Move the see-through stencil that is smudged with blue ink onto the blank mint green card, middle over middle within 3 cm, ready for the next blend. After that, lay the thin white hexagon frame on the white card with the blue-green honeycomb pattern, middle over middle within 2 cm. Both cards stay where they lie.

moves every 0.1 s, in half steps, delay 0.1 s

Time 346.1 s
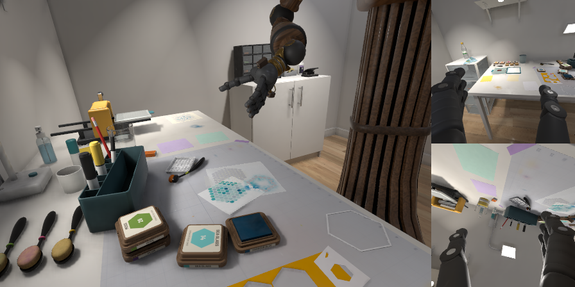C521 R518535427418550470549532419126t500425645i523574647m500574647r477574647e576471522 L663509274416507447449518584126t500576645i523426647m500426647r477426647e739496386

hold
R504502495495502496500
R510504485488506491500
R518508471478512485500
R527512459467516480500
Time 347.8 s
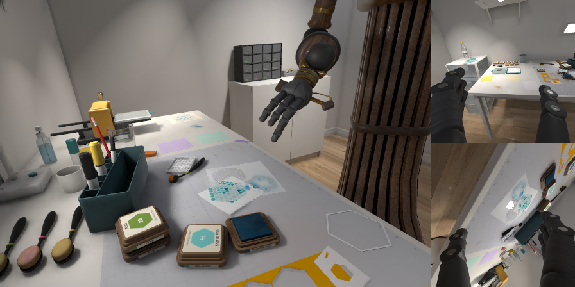C521 R539554392442574465470441425126t500425645i523574647m500574647r477574647e602497493 L663509274416507447449518584126t500576645i523426647m500426647r477426647e739496386

R488572486482540464500
R484572493485538467500
R485562495489532474500
R489544497493524481500
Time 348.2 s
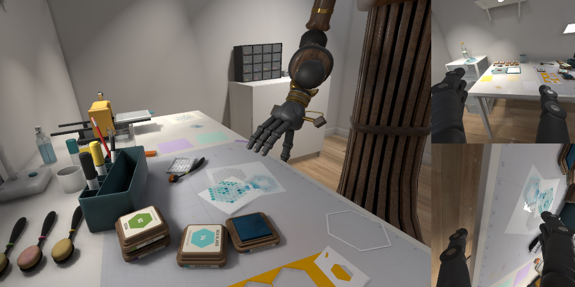C521 R536570389453583471436445447126t500425645i523574647m500574647r477574647e596500484 L663509274416507447449518584126t500576645i523426647m500426647r477426647e739496386

R495526499496514489500
hold
hold
R500498500500500500500
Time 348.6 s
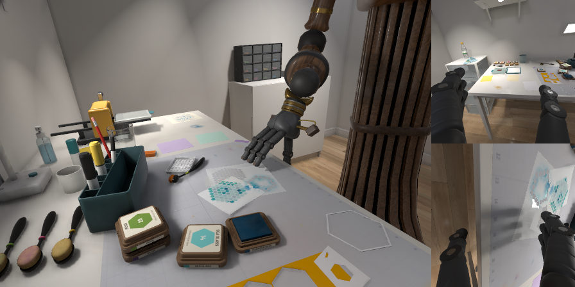C521 R535575388456585472428448454126t500425645i523574647m500574647r477574647e594500480 L663509274416507447449518584126t500576645i523426647m500426647r477426647e739496386

hold
R500502500
R500510500
R499518498
R499522498
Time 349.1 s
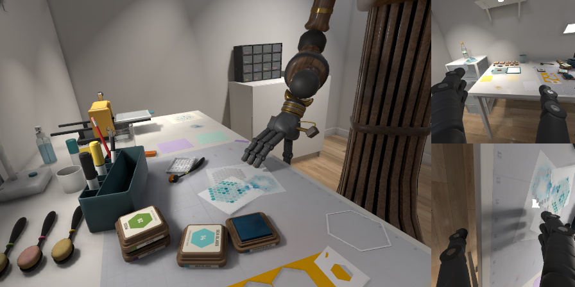C521 R535576388456585472428448455126t500425645i523574647m500574647r477574647e594500479 L663509274416507447449518584126t500576645i523426647m500426647r477426647e739496386

R499522498
R499518498
R503512501
R514508508
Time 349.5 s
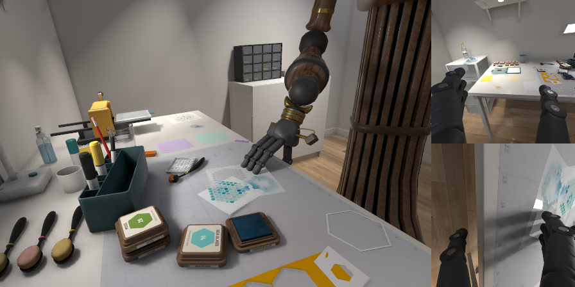C521 R535580388456585472428448455126t500425645i523575646m500575646r477575646e594501477 L663509274416507447449518584126t500576645i523426647m500426647r477426647e739496386

R526508513
R538506517
R550504522i500496502m500496502r500496502
R553504525
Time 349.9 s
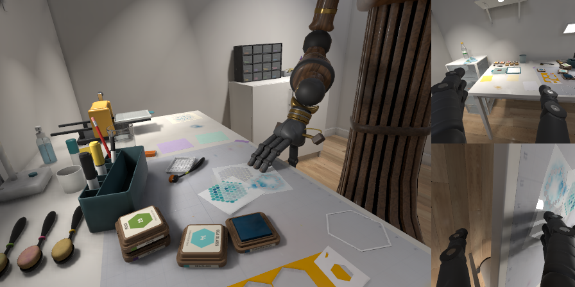C521 R541581390455585472428447455126t500425645i523577645m500577645r477577645e598501479 L663509274416507447449518584126t500576645i523426647m500426647r477426647e739496386

R551504524i500495502m500495502r500495502
R548504523i500494502m500494502r500494502
R547504521
R541504520i500494502m500494502r500494502
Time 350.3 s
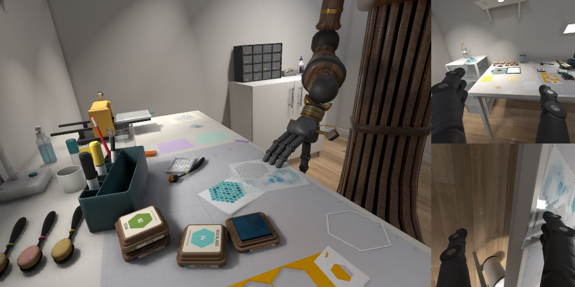C521 R551581395455585472428447455126t500424645i523576646m500576646r477576646e608500484 L663509274416507447449518584126t500576645i523426647m500426647r477426647e739496386

R530506515
R515506510
hold
R502506503
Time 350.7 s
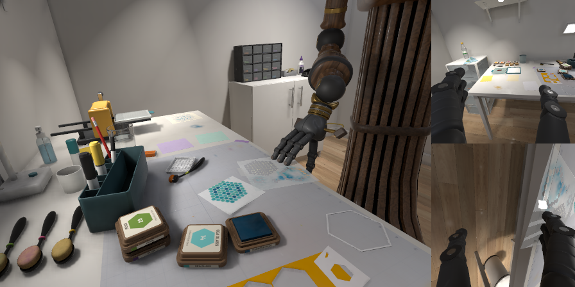C521 R556581397455585472428447455126t500424645i523575646m500575646r477575646e613499486 L663509274416507447449518584126t500576645i523426647m500426647r477426647e739496386

Ri500495502m500495502r500494502
R502504503t500505500i500497501m500497501r500497501
R503496505t500512500i500498501m500498501r500498501
R505488504t500512500i500499501m500499501r500499501
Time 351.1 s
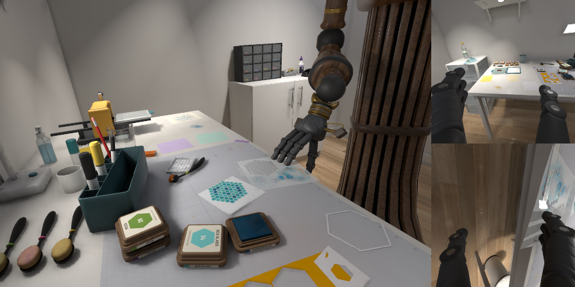C521 R556580397455585472428447455126t500427645i523574646m500574646r477574646e613499486 L663509274416507447449518584126t500576645i523426647m500426647r477426647e739496386

R501482502500498500500t500510499
R498480501498498504500t500507500
R497484502497498506500t500506500
R497490499495498507500t500505500
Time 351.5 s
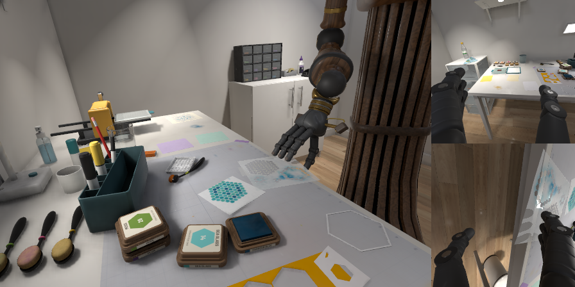C521 R557577397454584471429446455117t500439645i523574647m500574647r477574647e614498488 L663509274416507447449518584126t500576645i523426647m500426647r477426647e739496386

R496494500493496508500t500505500
R496496500493496511500
R496498500493496511500t500503500
R496498500492496509500t500503500
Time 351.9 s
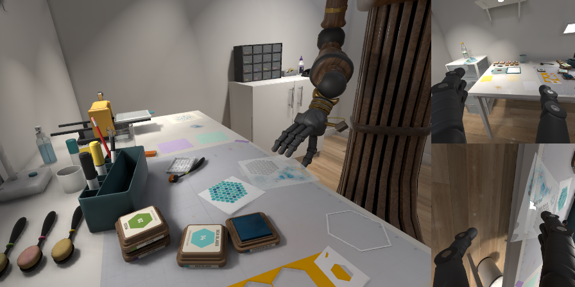C521 R556576397449579466435438456112t500444645i523574647m500574647r477574647e616498490 L663509274416507447449518584126t500576645i523426647m500426647r477426647e739496386

R494498501492496509500
R496498500494496510500
R496498500494496510500
R495498499492496509500t500501500
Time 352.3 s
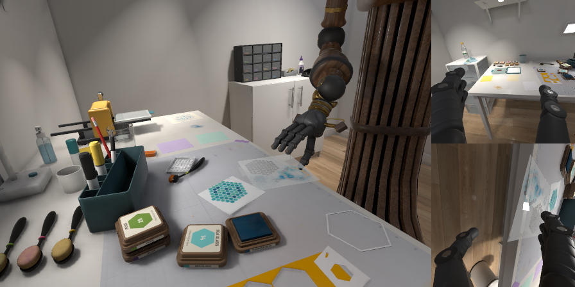C521 R554575397445573460441432457110t500446645i523574647m500574647r477574647e617497492 L663509274416507447449518584126t500576645i523426647m500426647r477426647e739496386

R495496499492496509500t500492500i500499500m500499500r500499500
R496496500493496511500t500496501i500497501m500497501r500497501
R494498501494496510500t500498499i500492499m500492499r500492499
R496498500493496508500t500504499i500489499m500489499r500490499
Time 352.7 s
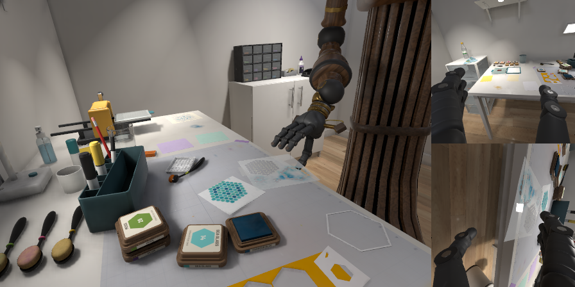C521 R553574397441566454448425459112t500442646i523572648m500572648r477572648e617496493 L663509274416507447449518584126t500576645i523426647m500426647r477426647e739496386

R496498500492496509500i500491499m500491499r500491499
R494498501492496509500i500490499m500490499r500490499
R494498501492496509500t500502500i500489500m500489500r500489500
R496498500492496509500t500502500i500489500m500489500r500488500
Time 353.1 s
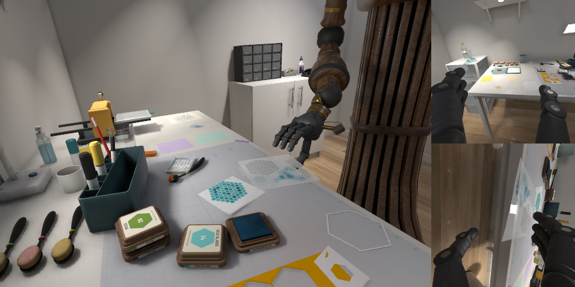C521 R552574396438559449455419462095t500446645i523559647m500559647r477559647e617496494 L663509274416507447449518584126t500576645i523426647m500426647r477426647e739496386

R496498500493496508500t500504500i500488500m500488500r500488500
R493496500493498508500t500505500i500488500m500488500r500488500
R493498500492498509500t500506500i500488500m500488500r500488500
R495498499492496509500t500507500i500488500m500488500r500488500
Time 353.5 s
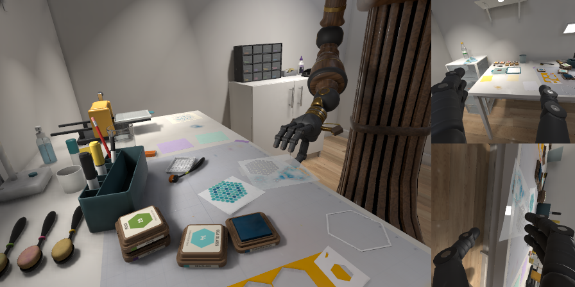C521 R550573396435552444461414466078t500449645i523545647m500545647r477545647e616496495 L663509274416507447449518584126t500576645i523426647m500426647r477426647e739496386

R496498500492496509500t500508500i500488500m500488500r500488500
R496498500492496509500t500509500i500488500m500488500r500488500
R495496499491496508500t500509500i500488500m500488500r500488500
R496498500492496507500t500511500i500488500m500488500r500488500
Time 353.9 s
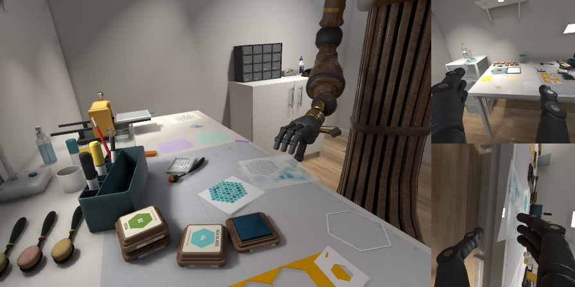C521 R549573396434543439468410471056t500457645i523531647m500531647r477531647e616496494 L663509274416507447449518584126t500576645i523426647m500426647r477426647e739496386

R496498500494496506500t500512500i500489500m500489500r500489500
R497498499496498505500t500512500i500495500m500495500r500495500
Rt500512500i500495500m500495500r500495500
R500500500498500501500t500512500
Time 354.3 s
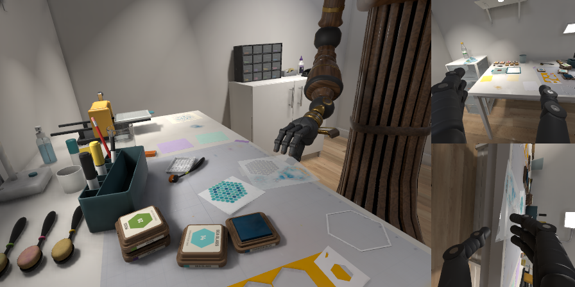C521 R549572396433538436473408474034t500469645i523520647m500520647r477520647e614496494 L663509274416507447449518584126t500576645i523426647m500426647r477426647e739496386

Rt500502499i500497499m500497499
Rt500505498i500496499m500496499r500496499
Rt500505500i500495500m500495500r500495500
Rt500504500r500495500
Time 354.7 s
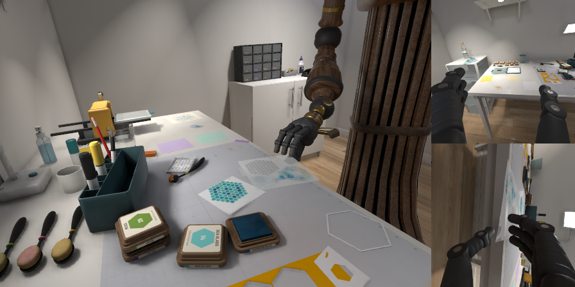C521 R549573396433538436473407474023t500476644i523517646m500517646r477517646e614496494 L663509274416507447449518584126t500576645i523426647m500426647r477426647e739496386

Rt500503500i500496500m500496500r500496500
Rt500504500i500495500m500495500r500495500
Ri500495500m500495500r500495500
Rt500504500i500495500m500495500r500495500
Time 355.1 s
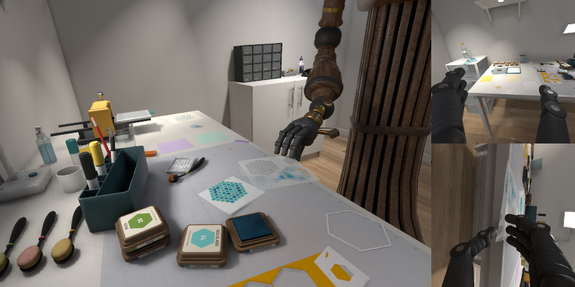C521 R548573396433538436473407474013t500480644i523512647m500512647r477511647e614496494 L663509274416507447449518584126t500576645i523426647m500426647r477426647e739496386

Rt500504501i500495500m500495500r500495500
Rt500504501i500495500m500495500r500495500
Rt500504500i500496500m500496500
Rt500505500
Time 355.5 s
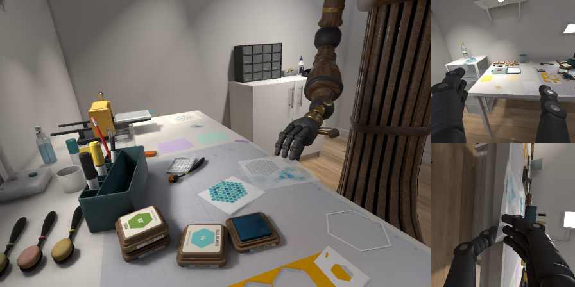C521 R548573396433538436473407474004t500485645i523506647m500506647r477506647e614496494 L663509274416507447449518584126t500576645i523426647m500426647r477426647e739496386

Rt500506500
Rt500501500
Rt500503499i500498499m500497499r500497499
Rt500505497i500496498m500495498r500495498
Rt500508496i500495498r500494498
R500498500
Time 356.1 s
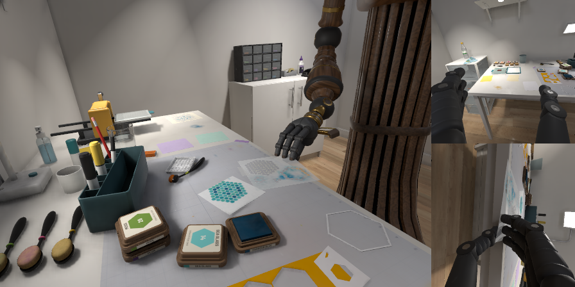C521 R548572396433538436473407474000t500488645i523504646m500504647r477504647e614496494 L663509274416507447449518584126t500576645i523426647m500426647r477426647e739496386

R500490500t500508497i500495498m500495498
R500482500r500495498
R497474499
R496464498
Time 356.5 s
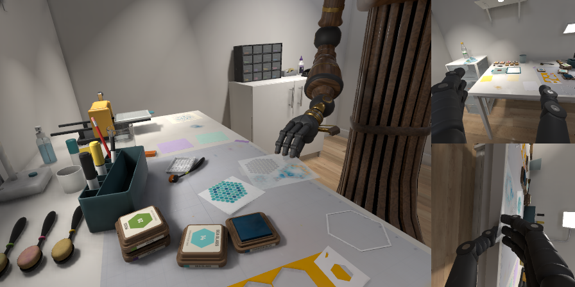C521 R548570396433538436473407474000t500488645i523504646m500503646r477503647e615496495 L663509274416507447449518584126t500576645i523426647m500426647r477426647e739496386

R493450492
R491438489
R487432485
R479428480
